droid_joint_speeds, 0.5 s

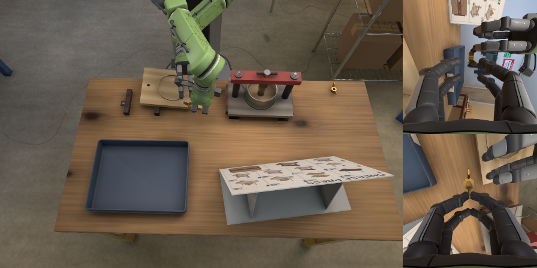R joints -9 23 47 27 131 132 -13, 588 -127 963, -12 -4 -99, -88 46 9, 0, tips 18 -7 146, 18 7 147, -18 6 146, -18 -4 146. L joints -60 0 14 66 75 58 83, 515 -167 951, 98 -17 -12, 12 0 99, 32, tips 18 24 147, 18 -24 147, -18 -24 147, -18 24 147. Torso joints 804. Base. Camera 1070 -230 1790, -41 8 -91, 23 97 -2

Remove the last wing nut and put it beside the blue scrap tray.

[-0.01, 0.09, -0.14, 0.00, 0.05, -0.09, 0.08, 1.00, 0.000, 0.000, 0.000, 0.000, 0.000, 0.000, 0.000, 0.000, 0.000, 0.000, 0.000, 0.000, -0.01, -0.70, 0.54, 0.72, 1.12, 0.41, -0.87, 0.75, 0.000, 0.000, 0.000, 0.000, 0.000, 0.000, 0.000, 0.000, 0.000, 0.000, 0.000, 0.000, 0.000, 0.000, 0.000, 0.000]
